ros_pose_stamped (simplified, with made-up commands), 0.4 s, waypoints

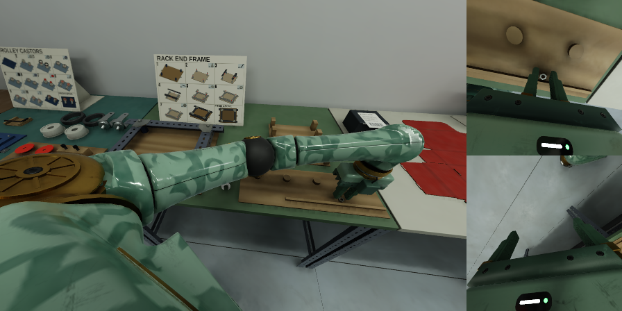R 342 -457 207, 0 -1 -100, 0 100 -1, 110. L 588 -28 20, 1 0 -100, 59 -81 0, 22. Base. Head 42 46. Camera 181 54 445, 51 47 -72, 67 -74 0
right_pose: {position: {x: 0.3415, y: -0.4573, z: 0.2074}, orientation: {x: -0.001, y: 1.000, z: -0.004, w: 0.000}}
right_gripper: {position: 0.1100}
left_pose: {position: {x: 0.5881, y: -0.0279, z: 0.0201}, orientation: {x: 0.951, y: 0.310, z: 0.003, w: 0.000}}
left_gripper: {position: 0.0224}
base: {forward: 0.0000, left: 0.0000, turn_left: 0.000}
head: {pan: 0.739, tilt: 0.800}

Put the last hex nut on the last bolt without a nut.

right_pose: {position: {x: 0.3415, y: -0.4574, z: 0.2073}, orientation: {x: -0.001, y: 1.000, z: -0.004, w: 0.000}}
left_pose: {position: {x: 0.5881, y: -0.0282, z: 0.0302}, orientation: {x: 0.951, y: 0.310, z: 0.000, w: -0.001}}
base: {forward: 0.0000, left: 0.0002, turn_left: 0.000}
head: {pan: 0.737, tilt: 0.799}
